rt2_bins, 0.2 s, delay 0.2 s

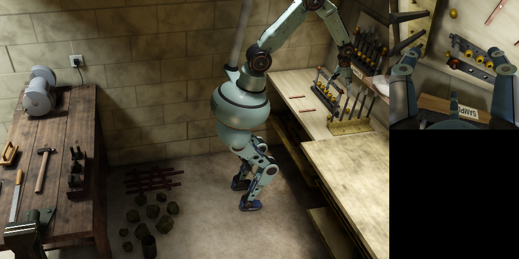R 462 -65 885, 19 0 -98, 4 100 1, 139, tips 0 -77 148, 67 39 148, -67 39 148. Base. Camera -709 -1612 1963, 16 77 -62, 98 -20 0

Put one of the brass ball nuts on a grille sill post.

0 127 127 131 128 128 124 17 128 138 128 120 123 128 137 124 128 128 128 128
